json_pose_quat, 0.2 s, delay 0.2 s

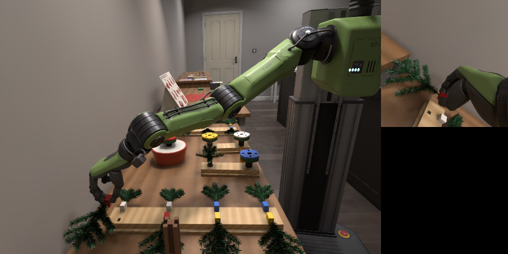R 486 -718 826, -2 -12 -99, 13 -98 12, 9, tips 16 35 124, 23 60 125, 7 59 125, -10 42 57. Base. Camera 899 -407 1170, -93 -18 -32, -18 98 -5
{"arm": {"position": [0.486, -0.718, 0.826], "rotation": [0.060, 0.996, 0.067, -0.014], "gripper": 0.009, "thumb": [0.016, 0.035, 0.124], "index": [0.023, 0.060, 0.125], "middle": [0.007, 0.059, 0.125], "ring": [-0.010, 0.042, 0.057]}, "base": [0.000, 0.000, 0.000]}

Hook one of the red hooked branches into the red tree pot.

{"arm": {"position": [0.494, -0.770, 0.899], "rotation": [0.229, 0.957, 0.172, 0.054], "gripper": 0.000, "thumb": [0.017, 0.054, 0.117], "index": [0.023, 0.052, 0.122], "middle": [0.006, 0.049, 0.120], "ring": [-0.010, 0.042, 0.056]}}
